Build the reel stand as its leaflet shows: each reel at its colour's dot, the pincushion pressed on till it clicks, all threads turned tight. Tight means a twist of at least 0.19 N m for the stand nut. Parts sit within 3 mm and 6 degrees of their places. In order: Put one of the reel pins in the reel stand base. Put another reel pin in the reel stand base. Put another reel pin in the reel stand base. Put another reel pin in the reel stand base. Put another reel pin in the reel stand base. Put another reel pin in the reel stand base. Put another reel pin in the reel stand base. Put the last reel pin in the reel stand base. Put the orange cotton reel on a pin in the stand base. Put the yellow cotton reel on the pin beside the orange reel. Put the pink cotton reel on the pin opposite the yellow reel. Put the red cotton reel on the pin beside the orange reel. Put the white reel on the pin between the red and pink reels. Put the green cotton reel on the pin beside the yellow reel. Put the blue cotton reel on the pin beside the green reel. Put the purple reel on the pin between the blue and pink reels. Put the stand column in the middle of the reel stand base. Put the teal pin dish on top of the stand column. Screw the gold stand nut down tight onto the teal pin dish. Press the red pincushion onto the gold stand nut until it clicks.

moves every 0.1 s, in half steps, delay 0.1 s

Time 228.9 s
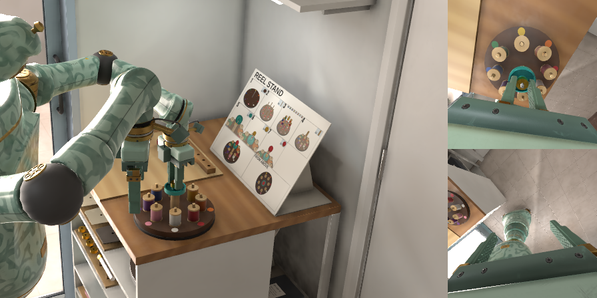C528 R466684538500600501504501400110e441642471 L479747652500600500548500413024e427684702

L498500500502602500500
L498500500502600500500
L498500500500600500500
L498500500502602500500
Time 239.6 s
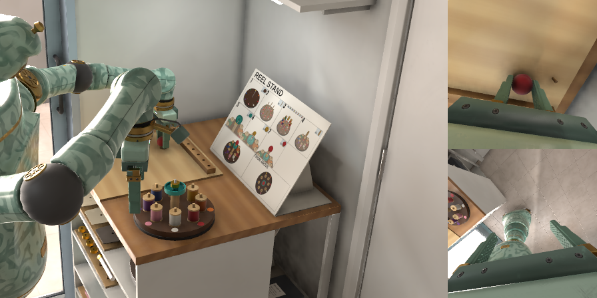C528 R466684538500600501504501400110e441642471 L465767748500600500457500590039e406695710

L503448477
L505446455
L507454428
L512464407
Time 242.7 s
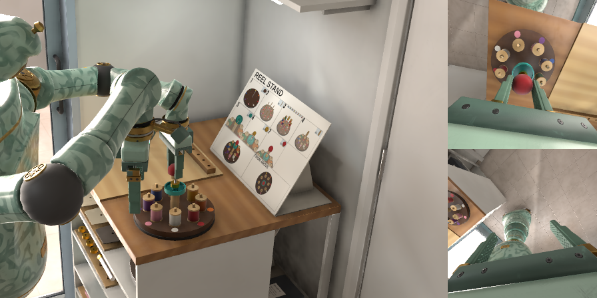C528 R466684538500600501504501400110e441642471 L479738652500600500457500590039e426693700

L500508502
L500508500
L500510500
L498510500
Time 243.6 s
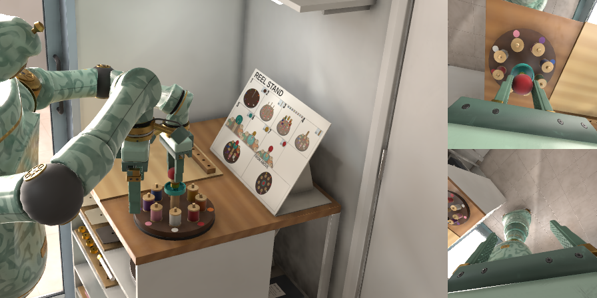C528 R466684538500600501504501400110e441642471 L479741652500600500457500590039e426694700

L500510500
L500508500
L498512500
L498516500
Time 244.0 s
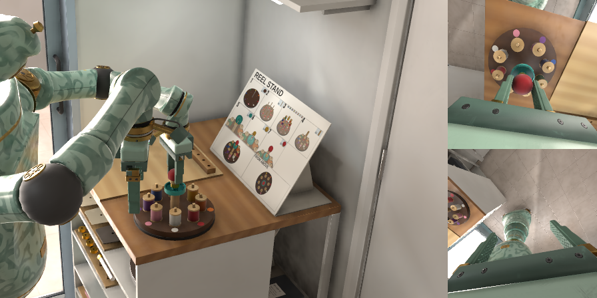C528 R466684538500600501504501400110e441642471 L479742652500600500457500590039e426695700

hold
hold
L498508500
L498502500
L498498500
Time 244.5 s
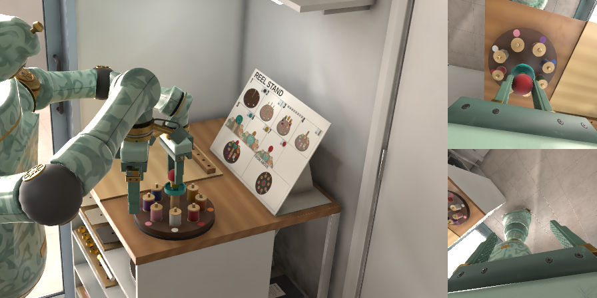C528 R466684538500600501504501400110e441642471 L479742652500600500457500590039e426695700

L498496500
L498494500
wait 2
L498496500
L498498500500500500510
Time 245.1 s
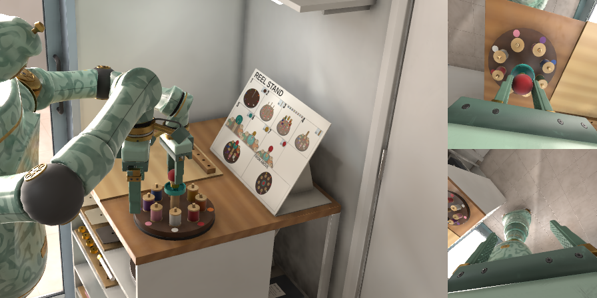C528 R466684538500600501504501400110e441642471 L479742652500600500457500590039e426695700

hold
hold
hold
L500482500
L500460500500500500540
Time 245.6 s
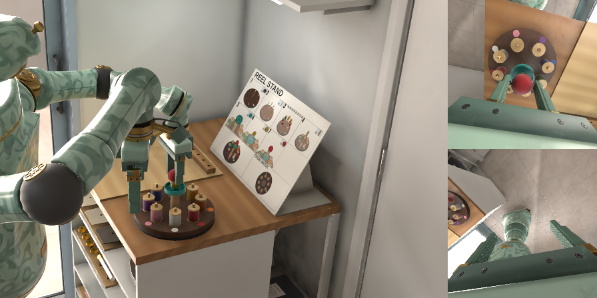C528 R466684538500600501504501400110e441642471 L478742652500600500457500590049e426695700

L496434503500500500540
L491418507500500502532
L479420523
L468436541
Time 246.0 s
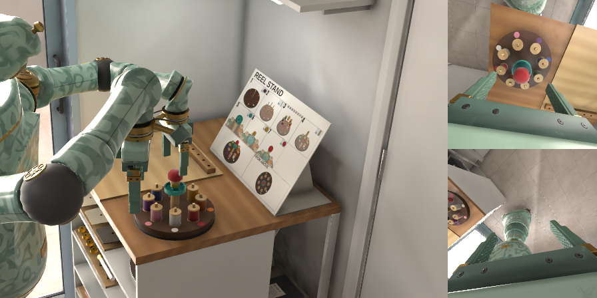C528 R466684538500600501504501400110e441642471 L477727653500600500457500590110e426685702

L453460562500500500500
L442480574
L442492574
L449496564
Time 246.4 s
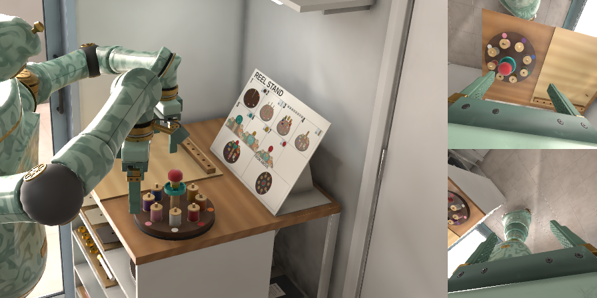C528 R466684538500600501504501400110e441642471 L469720665500600500457500590110e415681709

L461498548
L475498532
L488498516
hold
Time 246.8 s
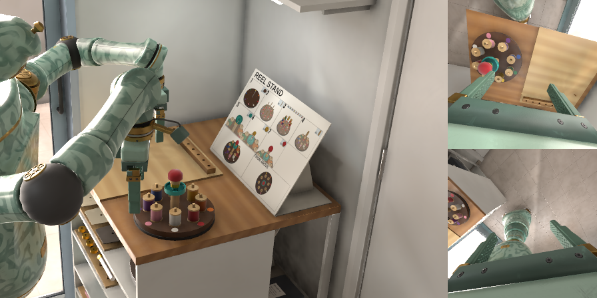C528 R466684538500600501504501400110e441642471 L460719675500600500458500591110e402679713

L498500500
hold
hold
hold
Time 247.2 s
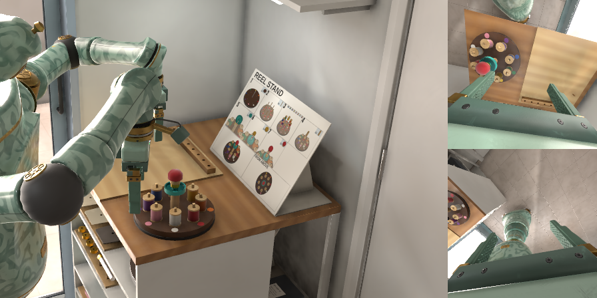C528 R466684538500600501504501400110e441642471 L460719676499600500457500590110e401679713

hold
hold
hold
hold
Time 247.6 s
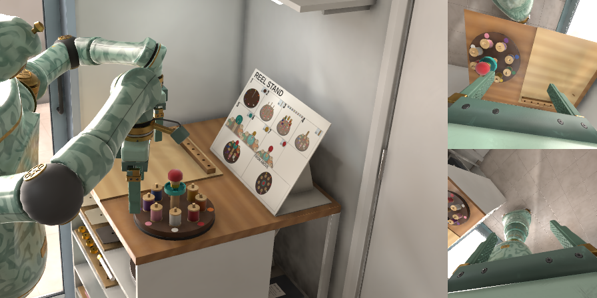C528 R466684538500600501504501400110e441642471 L460719676499600500457500590110e401679713

done
